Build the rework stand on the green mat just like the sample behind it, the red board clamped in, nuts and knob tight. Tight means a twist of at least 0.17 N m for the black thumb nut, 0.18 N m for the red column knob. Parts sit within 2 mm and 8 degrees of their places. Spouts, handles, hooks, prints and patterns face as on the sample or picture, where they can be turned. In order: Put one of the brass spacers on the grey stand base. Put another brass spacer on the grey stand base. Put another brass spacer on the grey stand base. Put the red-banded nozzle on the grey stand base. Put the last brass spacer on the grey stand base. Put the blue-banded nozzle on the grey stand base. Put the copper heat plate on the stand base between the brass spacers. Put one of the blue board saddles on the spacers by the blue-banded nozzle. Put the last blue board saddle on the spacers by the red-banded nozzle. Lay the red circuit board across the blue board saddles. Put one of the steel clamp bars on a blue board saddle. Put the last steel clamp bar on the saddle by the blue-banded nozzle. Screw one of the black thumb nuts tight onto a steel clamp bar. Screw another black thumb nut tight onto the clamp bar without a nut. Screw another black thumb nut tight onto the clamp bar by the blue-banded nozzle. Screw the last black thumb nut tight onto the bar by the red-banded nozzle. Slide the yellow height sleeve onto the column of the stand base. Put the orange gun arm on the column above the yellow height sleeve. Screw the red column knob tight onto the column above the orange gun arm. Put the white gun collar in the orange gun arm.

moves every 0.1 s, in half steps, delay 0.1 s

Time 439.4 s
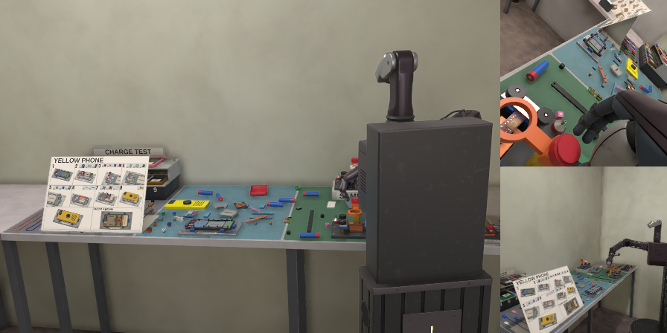C515 R581643656500600501402500518030t502515604i520558605m505558605r492534556l482532550e662578625

R509498460t511508500
R522500497t503503500
R528502530t500501500
R522500553t498499500
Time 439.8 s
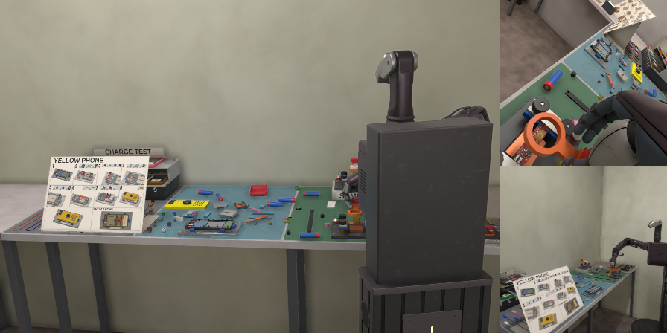C515 R584642650500600500402500518025t514521604i520558605m506559605r492534556l482532550e665578624

R512500567
R499502562m498490498
R493502543i497492499e479506512
Rm500499500e487498506
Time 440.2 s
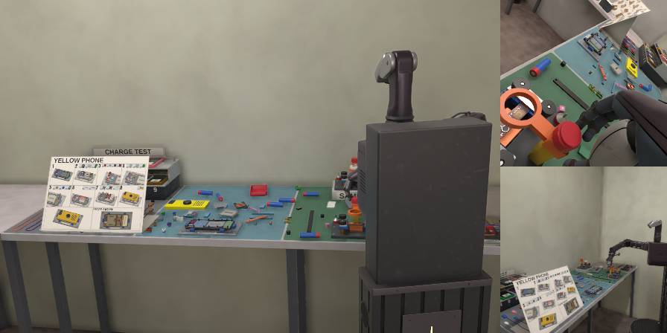C515 R585643662500600500402500518026t513520604i520560605m505558605r492534556l482532550e662582626

Ri500499500
Rm500501500
hold
R503500493
